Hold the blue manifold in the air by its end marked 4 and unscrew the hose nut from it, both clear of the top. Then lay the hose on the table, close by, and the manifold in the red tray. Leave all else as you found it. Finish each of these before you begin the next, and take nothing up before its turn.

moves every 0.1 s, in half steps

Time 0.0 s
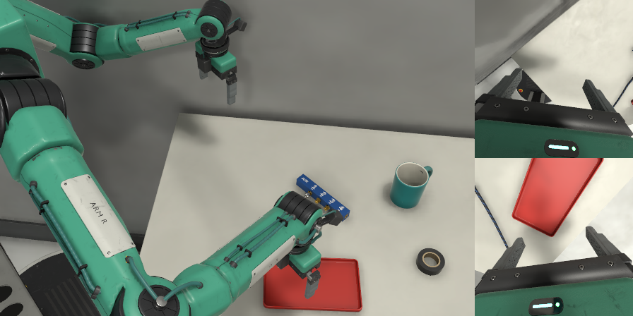C549 R527771399500600500560501420110e468684334 L488756523500600500560500420110e404734544

R496496500500500500460 L496498500
R504498510500510500460e500528508 L496500492498496498500
R517498528500528500460e501568522 L496502480494488494500e496504500
R527498543500538500500e511578536 L495502472490482492500e492506504
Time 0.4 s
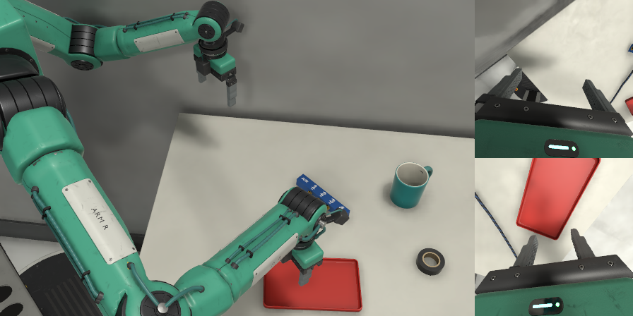C549 R530771403499600501548501412060e468690336 L488756520503600497565496424110e403734544

R537498559500550498500 L493504466488478492500e488512500
R546498571500560498500 L493506460486476490500e486514496
R550500581500568500500 L493504458486472488500e480522488
R554498585500572498500 L491502456486470486500
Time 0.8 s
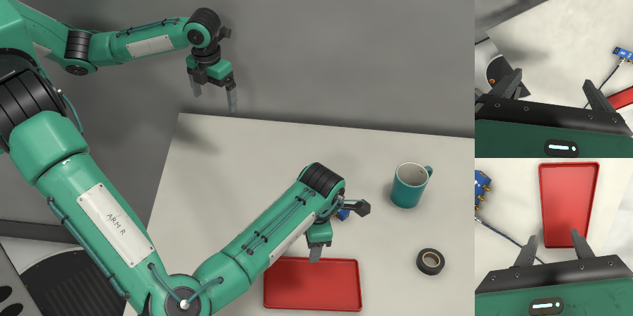C549 R541771419499600500503500400060e474710351 L487757511512599488577483439110e399738543

R556500589500576498500 L487496458486470484500
R556498589500576498500 L483482464488470484500
R556502587500576498500 L475464475488470484500
R554506583498576498500 L470450483488472482500
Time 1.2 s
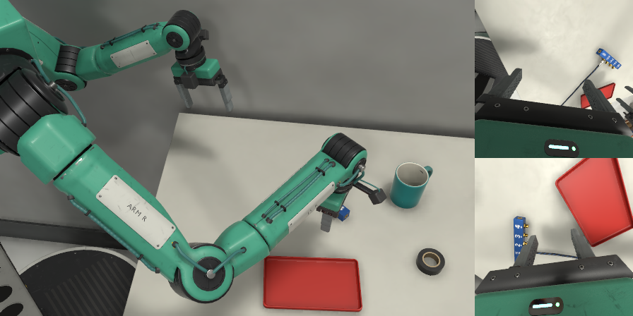C549 R555772438499600500448500415060e483723375 L483752504527595482586468461110e392746537

R548524577500562498500 L466442489490470482500
R540546563500538498500 L464440491492470482500
R531554545500522498500 L464440489492472482500
R521546530500512498500 L466442491494472482500
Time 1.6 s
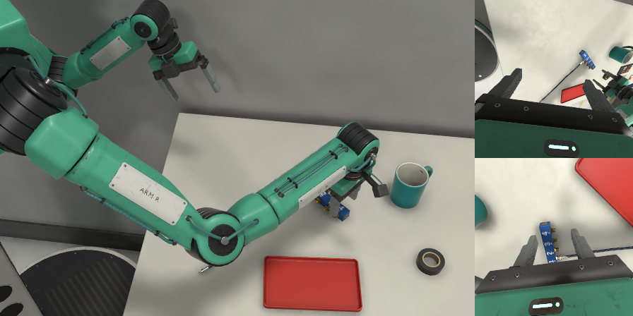C549 R564781451499600500427499432060e488727395 L476739503543589483587454483110e385751532

R510530516500506498500 L470448493496474484500
R502512504 L476460495496480488500e492504490
L484474496498488492500
hold
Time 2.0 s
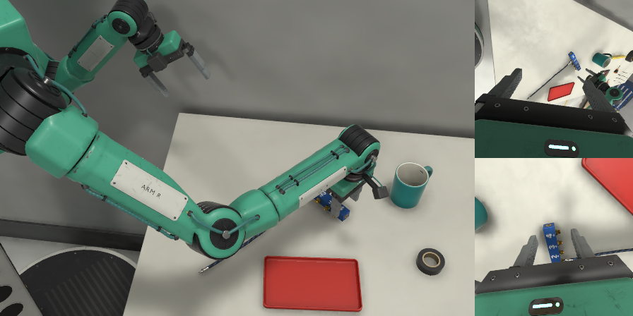C549 R565784452500600499425499433060e488728399 L472731502552584487585447496110e383752529

hold
hold
hold
hold
R496496500
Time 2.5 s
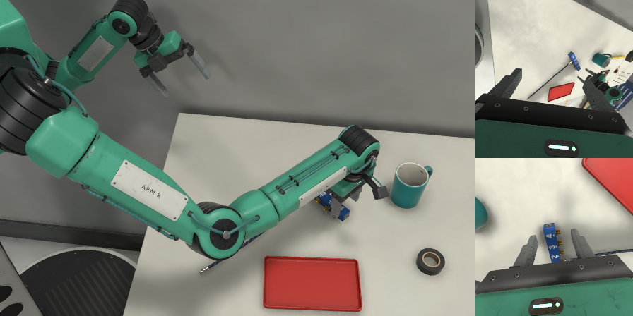C549 R565784452500600500426500433060e488728399 L472732502552584487585447495110e383752529

R494494500 L494496500
hold
R496496498
L496498500
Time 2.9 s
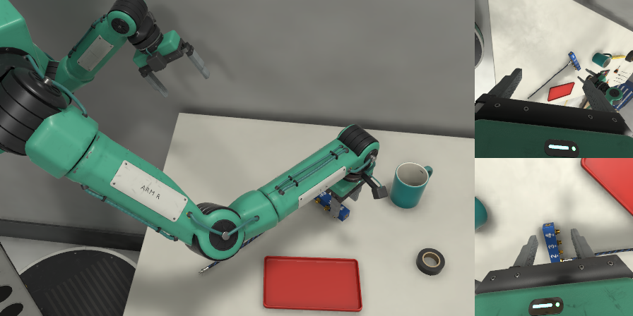C549 R565784452500600500426500433060e488728399 L471731502552584487585447495110e383752529

hold
R498500500
R500516502
R502534504
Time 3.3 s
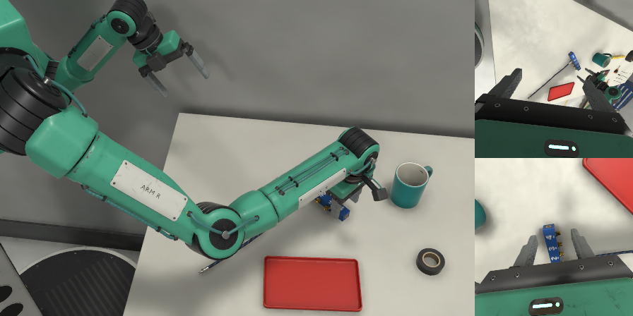C549 R565787452500600500426500433060e488728399 L471731502552584487585447495110e383752529

R504544504
R504544504
R502534504
R500524504
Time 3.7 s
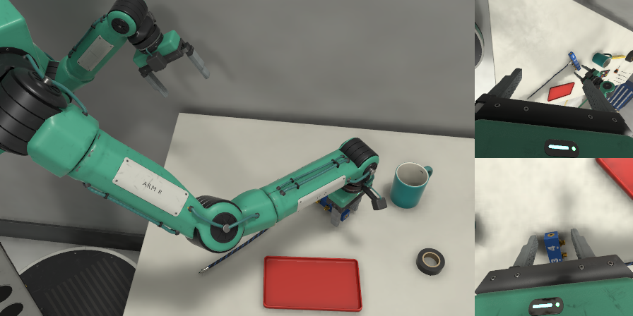C549 R566796453500600500426499433060e487729404 L471731502552585487585447495110e383752529

R500512502
hold
hold
R496496500500500500460
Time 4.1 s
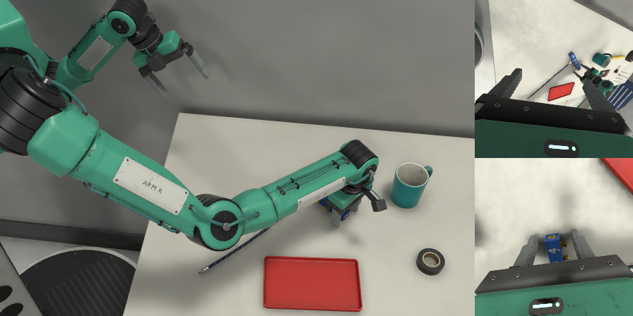C549 R567797453500600500426499433060e487729405 L471731502552584487585447495110e383752529

R496496500500500500460
R498496500500500498460
R498498500500500498468
hold
hold
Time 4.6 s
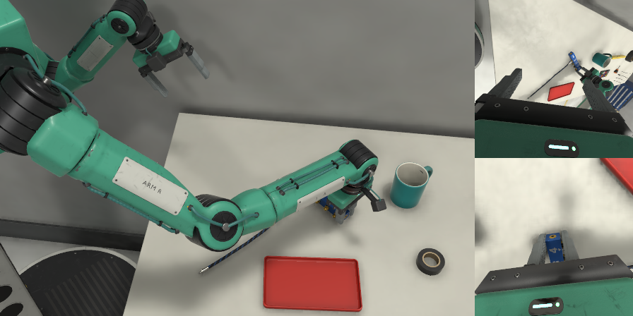C549 R567797453500600500426500433028e487730405 L471731502552584487585447495110e383752529

R498498498500500500510
hold
hold
R496496500
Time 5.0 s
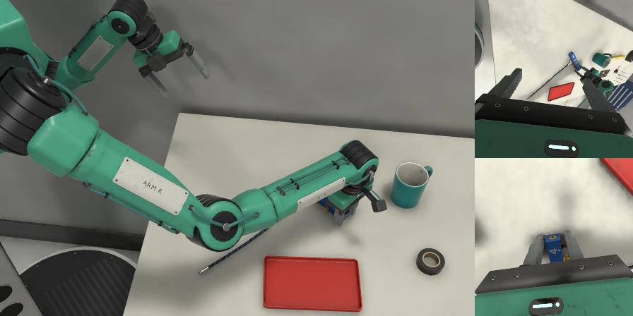C549 R567797453500600500426500433038e487730405 L471731502552585487585447495110e383752529

R496496502
R498500502
R502502502
R502502500
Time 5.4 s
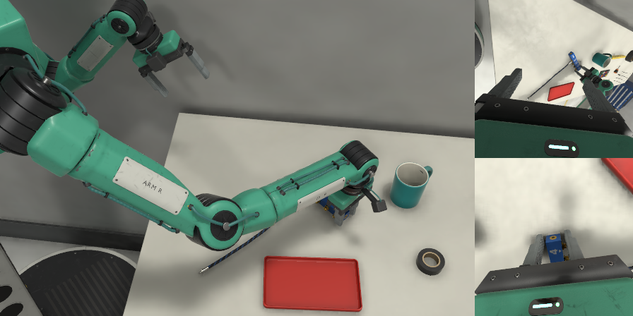C549 R567798453500600500426500433038e488729406 L471731502552584487585447495110e383752529

hold
hold
R496496500500500500463
hold
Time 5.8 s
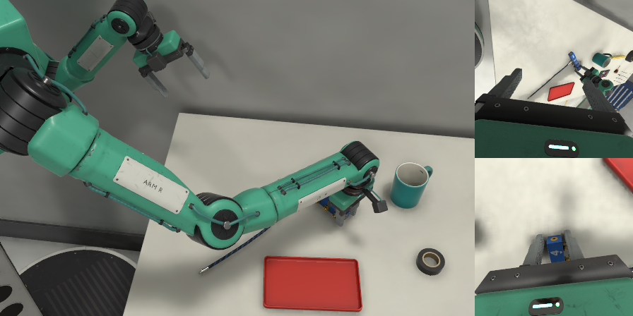C549 R567798453500600500426500433030e488729406 L471731502552585487585447495110e383752529

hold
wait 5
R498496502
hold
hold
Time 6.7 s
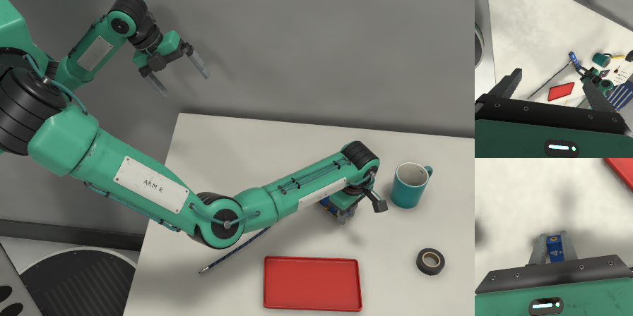C549 R568798453500600500426500433025e488729406 L471731502552585487585447495110e383752529

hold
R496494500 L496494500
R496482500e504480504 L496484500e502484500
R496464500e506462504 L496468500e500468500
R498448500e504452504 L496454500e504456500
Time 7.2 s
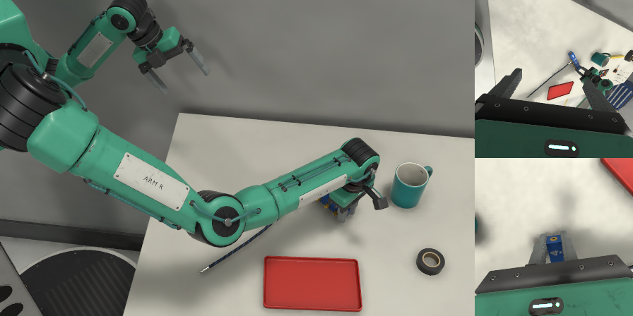C549 R568795453500600499426500433025e488726405 L471728502552584487585447495110e383749528

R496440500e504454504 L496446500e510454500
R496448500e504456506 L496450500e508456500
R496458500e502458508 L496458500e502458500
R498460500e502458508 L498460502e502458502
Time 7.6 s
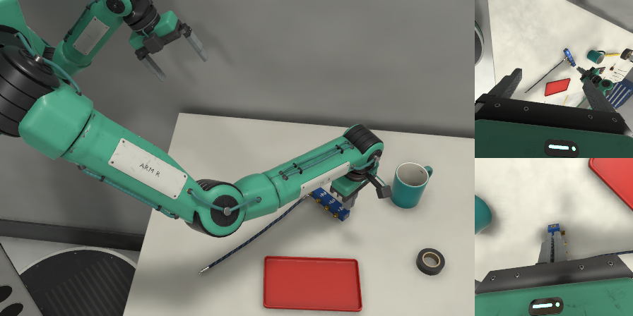C549 R567784453500600500426500433000e488716405 L471717501552584487585447495110e384739528

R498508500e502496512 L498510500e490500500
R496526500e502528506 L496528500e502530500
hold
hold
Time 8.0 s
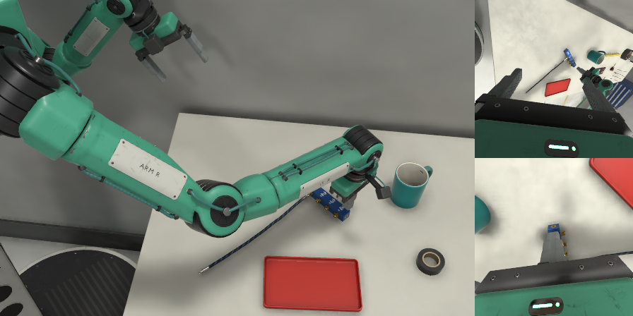C549 R567786454500600500426500433000e488718405 L471719502552584487585447495110e384741528

hold
R494496500500500500540
R496496500500500500540
R498498500500500500540
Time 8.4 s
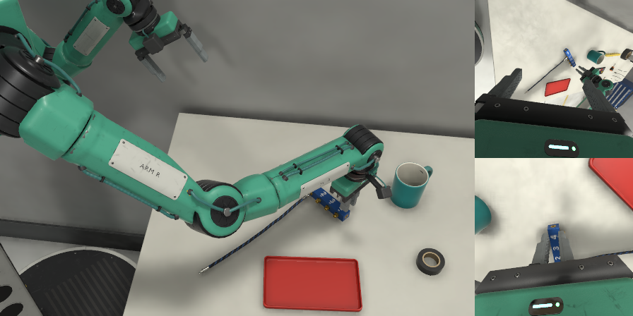C549 R567785453500600500426500433028e488718405 L471719501552584487585447495110e384741528

R498498500500500500525
hold
hold
R496504500
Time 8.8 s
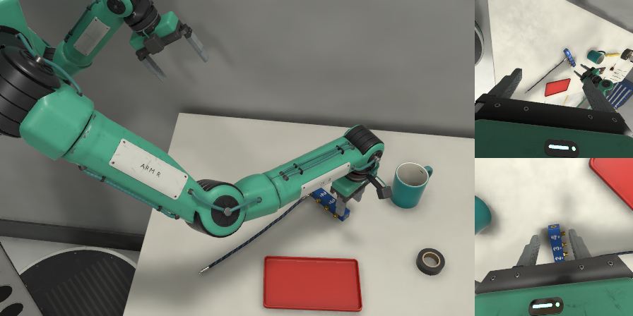C549 R568785453500600500426500433053e488718405 L471719502552585487585447495110e384741528

R496522500
R498538500500502498500
R498542500
R496538500
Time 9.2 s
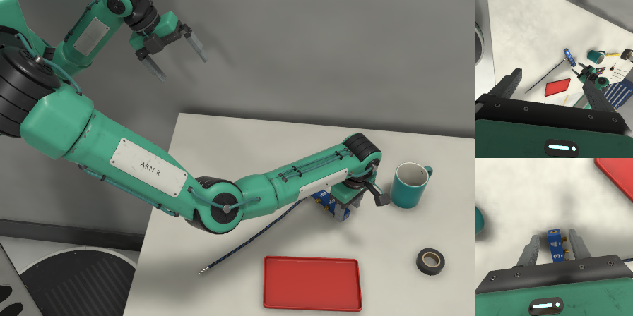C549 R568793453500600500425500434053e488719408 L471719502552585487585447495110e384741528

R498530498
R498518498
R496506500
hold
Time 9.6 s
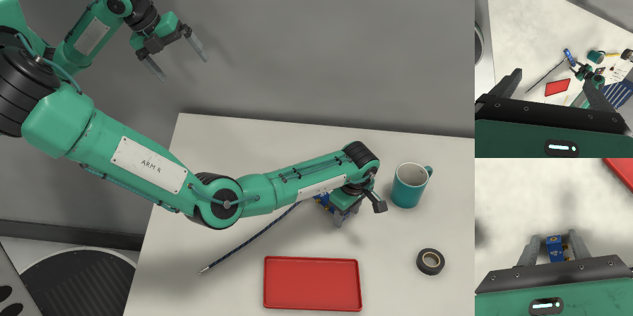C549 R568798453500600500425500434053e487719410 L471719502552584487585447495110e384741528

hold
hold
R496496502500500500460
R496496502500500500460
R498496500500500500460
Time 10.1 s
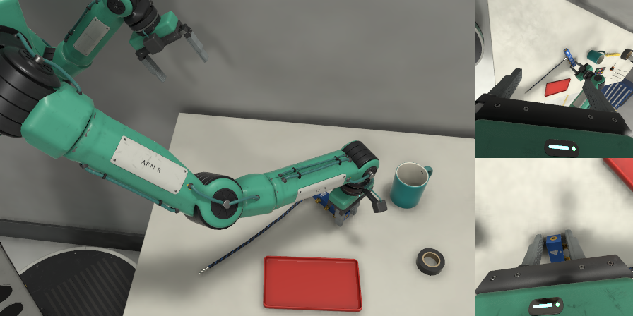C549 R568798454500600500425500434030e487719411 L471719502552584487585447495110e384741528

R498496500500500500471
hold
R496492500
R496484500502502502500
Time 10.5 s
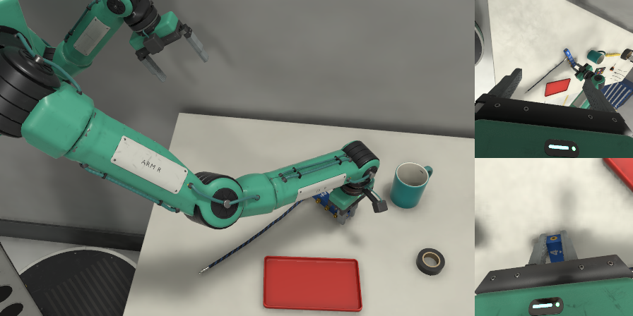C549 R568798453500600500425500434025e487719411 L471719502552585487585447495110e384741528

R496470500504502504500
R496460502506500504500
R496454502506500506500
R494454502506500506500
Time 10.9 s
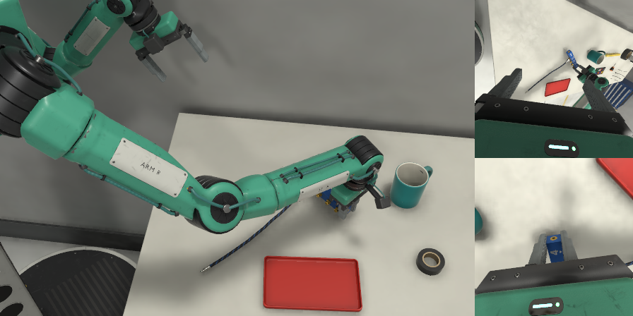C549 R567791454497600503425500434025e488719408 L471719501552584487585447495110e384741528

R496462502506500506500
R496472502
R496482502504500502500
hold
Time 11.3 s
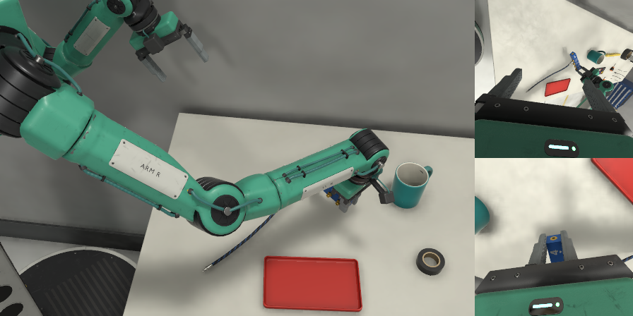C549 R567786454495600506425500434025e488718406 L471719502552585487585447495110e384741528

R496494500502500502500
R496494500
hold
R496496500
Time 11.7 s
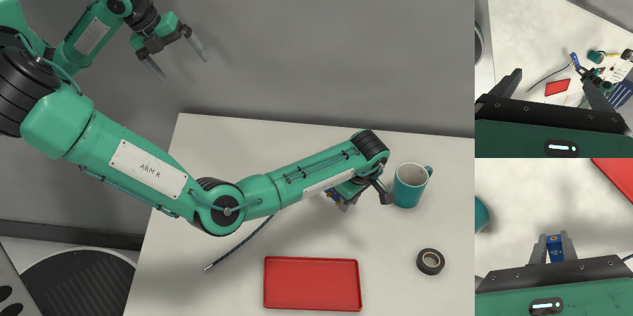C549 R567786454495600506425500434025e488718406 L471719502552585487585447495110e384741528

hold
hold
hold
hold
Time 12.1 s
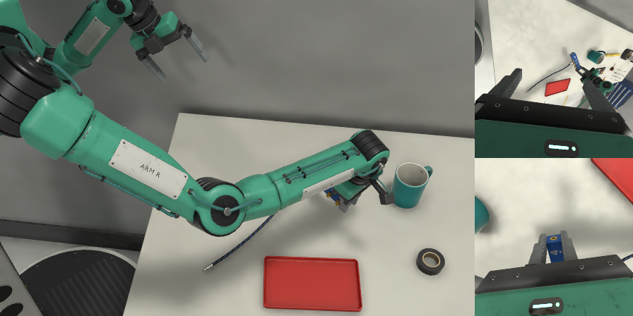C549 R567786454495600506425500434025e488718406 L471719502552585487585447495110e384741528

hold
hold
hold
hold
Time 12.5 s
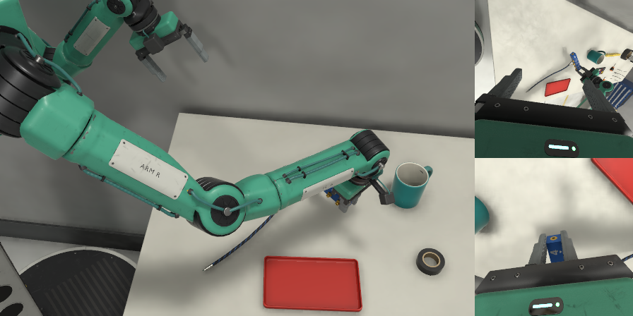C549 R567786454495600506425500434025e488718406 L471719502552585487585447495110e384741528

hold
hold
hold
hold
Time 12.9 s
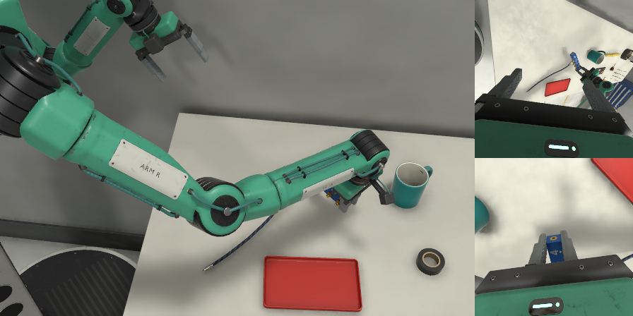C549 R567786454495600506425500434025e488718406 L471719502552585487585447495110e384741528

R482474510502496504500
R469452523504492508500
R457434531506490510500
R449424537508486512500e504494492
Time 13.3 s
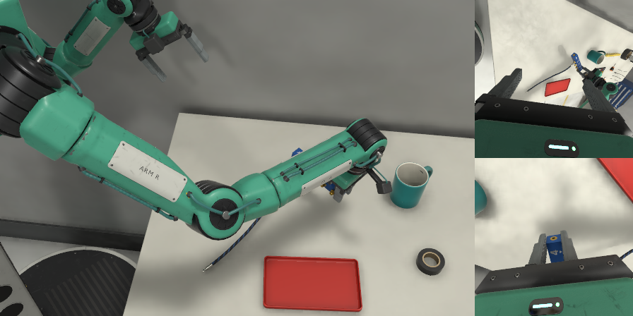C549 R562778458490599508428499430025e488718404 L471719502552585487585447495110e384741528

R447416539508482514500e508490498
R445414541506478516500e512488508
R441418545506474516500
R439424547506472514500e516484514
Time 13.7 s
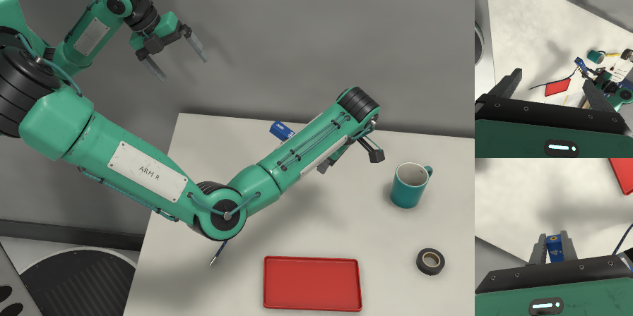C549 R551760467479597511441496419025e489717403 L471719501552585487585447495110e384741528

R435436556504476512500e524472507
R429446560502480512500e530462505 L496496500
R426456564502480512500e530460509 L496490500500500498500
R426462568502480510500e528460515 L494482500500502496500
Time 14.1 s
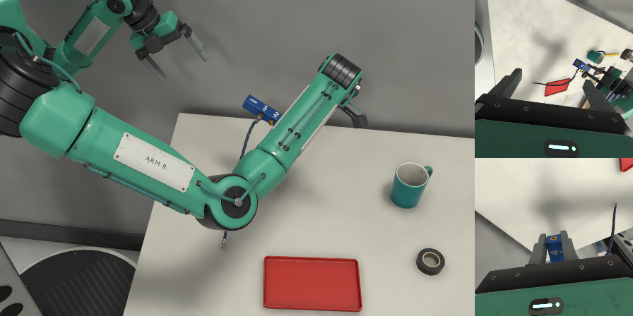C549 R536749480471595508456494410025e494710404 L471718502552584487585447495110e384741528

R426464568502480510500e531458523 L494480500498502494500
R424462568502480510500e531454529 L494478500
R426462566502482510500e525460537 L494478500500502496500e508492512
R430464564502482510500e521464543 L496480500500502494500e509492522
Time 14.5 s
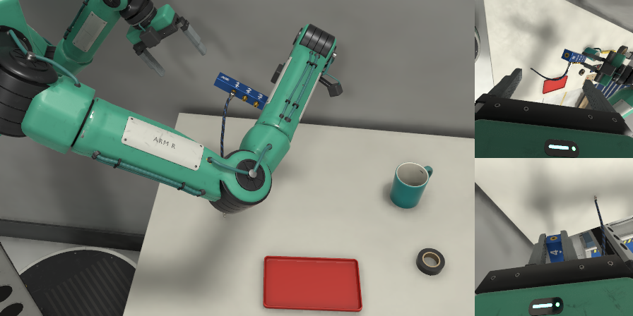C549 R521742494465593504470492405025e500701409 L471714502555582486583444494110e385740529

R433468558502482508500e513478548 L496488500e504496516
R439470549502484506500e509482544
R443474533502486508500e511478532
R448476519500488506500e506486520
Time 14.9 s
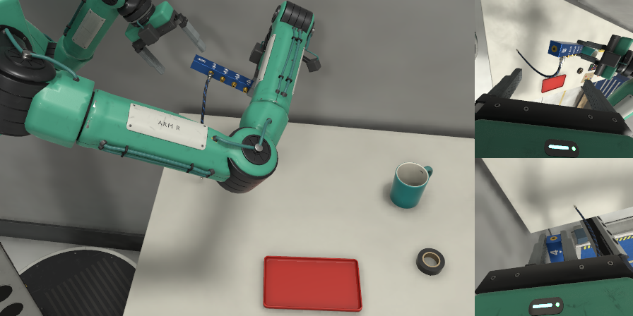C549 R508737505460592500483492402025e503696416 L471712502556581486582443494110e386739531

R458480505500492504500e502496512
R466486499500494504500e504490504
R480490498e504490502
Re502496504
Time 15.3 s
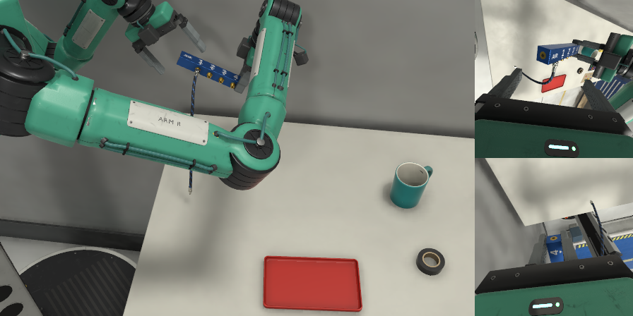C549 R502735506459591498488492401025e504695416 L471712501556581486582443494110e386739531

R496496500
R496496500500500502500
hold
hold
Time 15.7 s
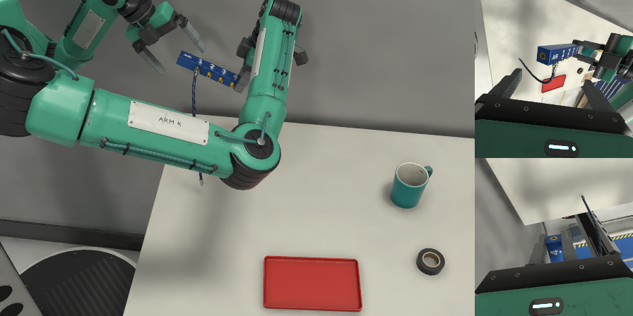C549 R502735506458591498488492401025e504695416 L471712502556582486582443494110e386739531

hold
hold
hold
hold
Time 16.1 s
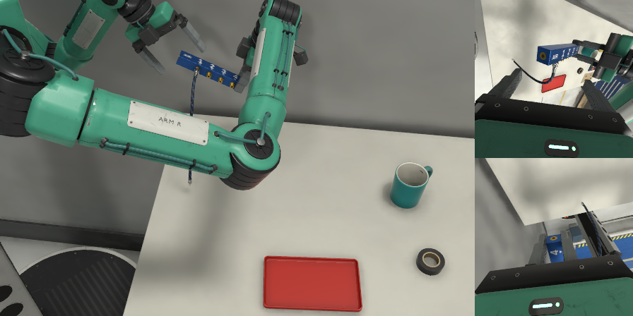C549 R502735506458591498488492401025e504695416 L471712502556581486582443494110e386739531

hold
hold
hold
hold
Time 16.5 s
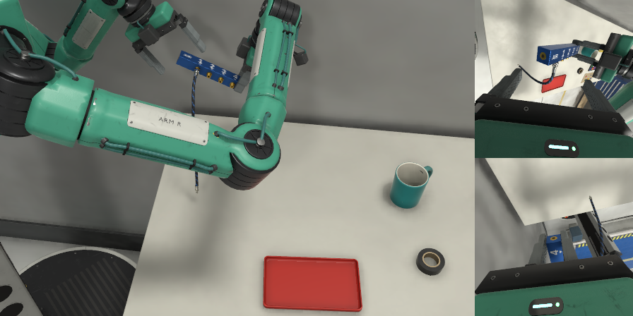C549 R502735506458591498488492401025e504695416 L471712501556582486582443494110e386739531

hold
hold
hold
hold
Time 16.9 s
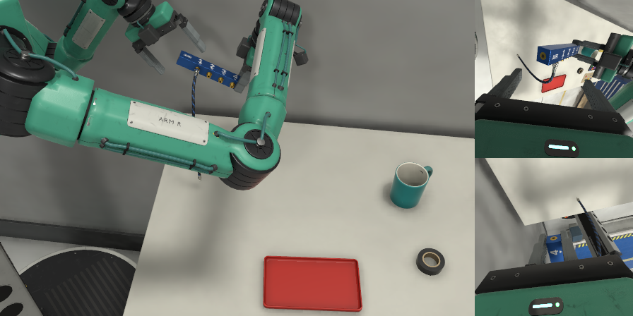C549 R502735506458591498488492401025e504695416 L471712502556582486582443494110e386739531

hold
hold
hold
hold
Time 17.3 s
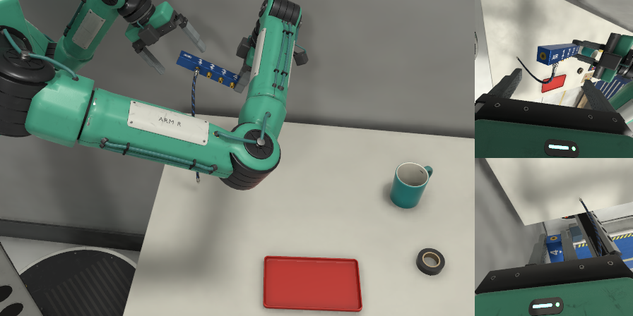C549 R502735506458591498488492401025e504695416 L471712502556582486582443494110e386739531

hold
hold
hold
hold
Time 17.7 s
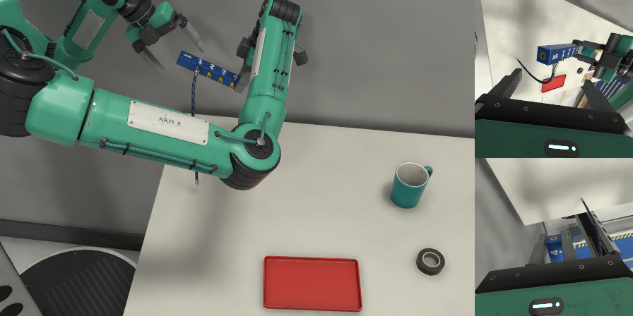C549 R502735506458591498488492401025e504695416 L471712502556582486582443494110e386739531

hold
hold
hold
hold
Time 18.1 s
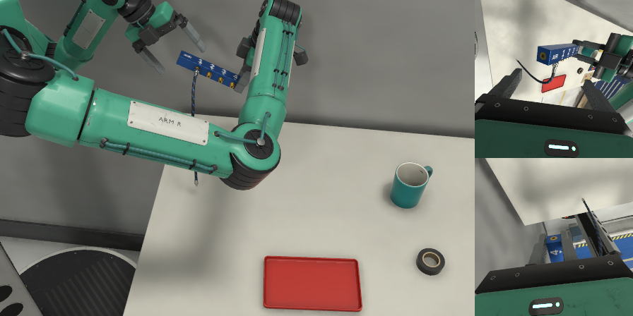C549 R502735506458591498488492401025e504695416 L471712502556582486582443494110e386739531

hold
hold
hold
hold
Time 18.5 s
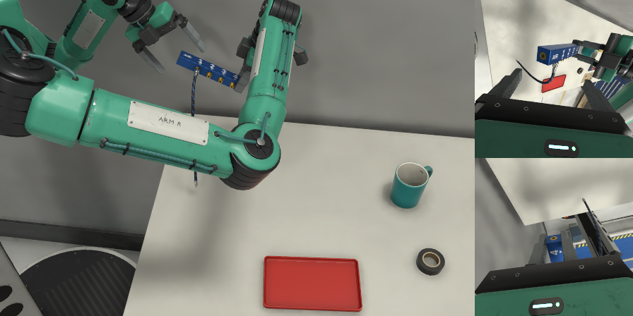C549 R502735506458591498488492401025e504695416 L471712502556582486582443494110e386739531

hold
L506514500500500502460
L518528500500502506460
L522536499500502508460
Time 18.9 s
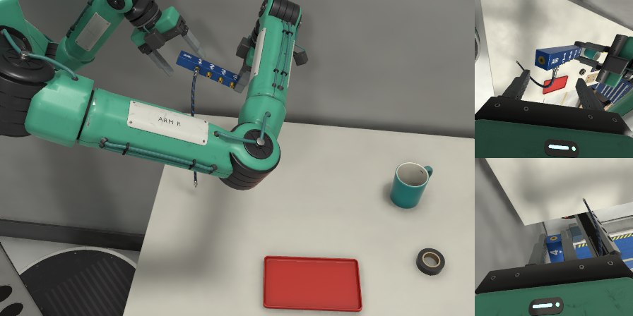C549 R502735506458591498488492401025e504695416 L474717501553583485584445494072e386739531

L522534499502502506460
L518528500502502504460
L512520500500500504480
L504510500
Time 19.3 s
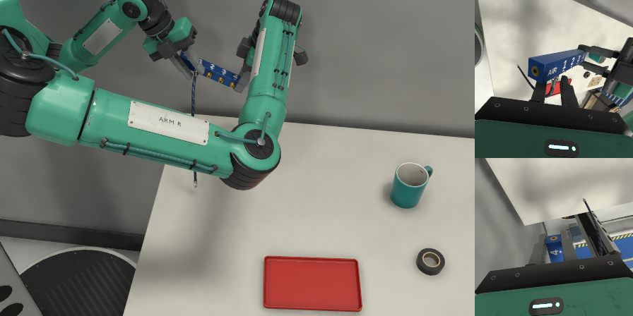C549 R502735506458591498488492401025e504695416 L478723501550585486586449493024e386739530

L498502500500500500477
hold
hold
hold
L496498502500500498500
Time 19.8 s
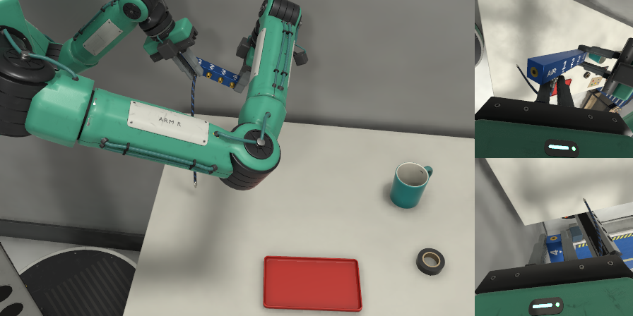C549 R502735506458591498488492401025e504695416 L478723501550585486585448493012e386739530

L498498502498498484500
L500498500497496466500
L500498500495494442500
L500496502492494424500
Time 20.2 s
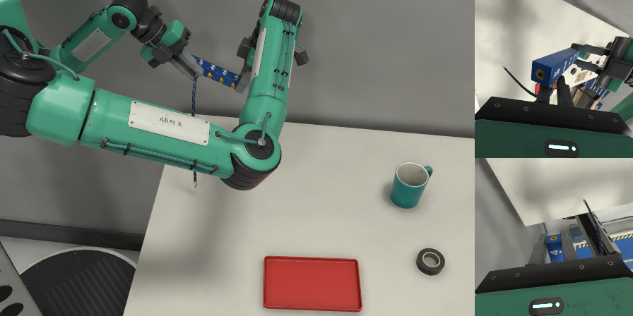C549 R502735506459591498487492401025e504695416 L479723501570570485570429497012e373745531

L500494502490494420500e354540496
L500494502490494422500
L502496502492494426500
L502498500492494426500
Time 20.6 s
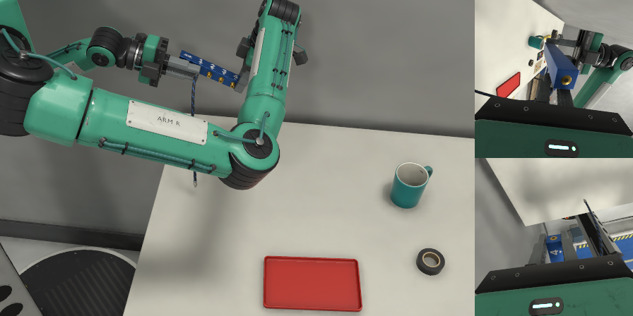C549 R502735506459591498487492401025e504694416 L479721501597519485520402506012e344752527

L500496500492494426500
L498496500492494428500
L498496500492494426500
L498496498490494426500
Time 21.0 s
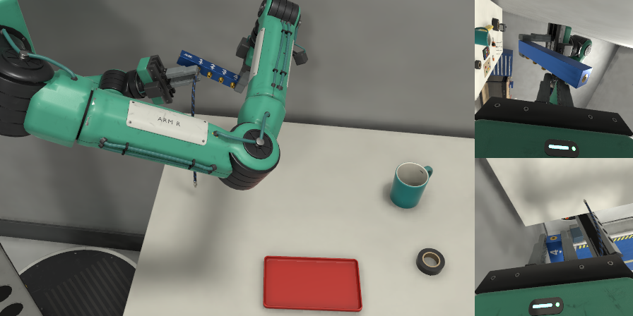C549 R502735506460591498487492401025e504694416 L479720501592463490464408512012e336753515

L498496498490494426500
L498496498490494424500e597492464
L496496498492496432500
L496496498493498450500e586486498
